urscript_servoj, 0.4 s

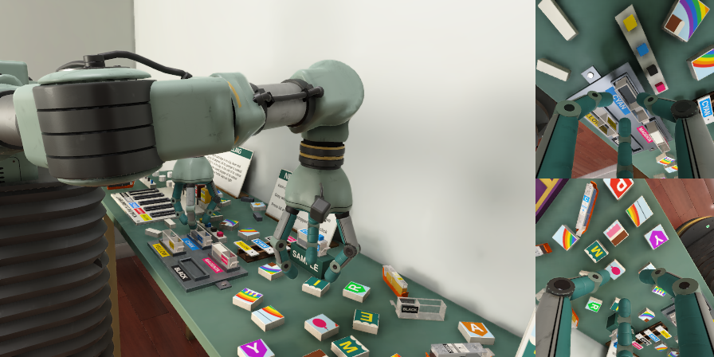R joints 118 79 -112 93 -124 116 44, 410 -542 129, 0 0 -100, -34 94 0, 45, tips 0 -30 147, 26 15 147, -26 15 147. L joints 83 -4 -84 93 -133 111 59, 404 -139 58, 0 -9 -100, 100 -2 0, 36, tips 0 26 147, 23 -13 147, -22 -13 146. Torso joints 266. Base. Camera 64 -918 390, 55 79 -26, 83 -56 5
servoj([2.0516, 1.3863, -1.9634, 1.6239, -2.1576, 2.0193, 0.7731]) # right
rq_move(175) # right
set_thumb([0.000, -0.030, 0.147]) # right
set_index([0.026, 0.015, 0.147]) # right
set_middle([-0.026, 0.015, 0.147]) # right
servoj([1.4449, -0.0623, -1.4746, 1.6284, -2.3290, 1.9308, 1.0336]) # left
rq_move(191) # left
set_thumb([0.000, 0.026, 0.147]) # left
set_index([0.023, -0.013, 0.147]) # left
set_middle([-0.022, -0.013, 0.146]) # left
set_torso([0.266])
set_base([0.000, 0.000, 0.0000])

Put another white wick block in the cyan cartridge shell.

set_thumb([0.000, -0.031, 0.147]) # right
servoj([1.4598, -0.0631, -1.4673, 1.6262, -2.3178, 1.9390, 1.0288]) # left
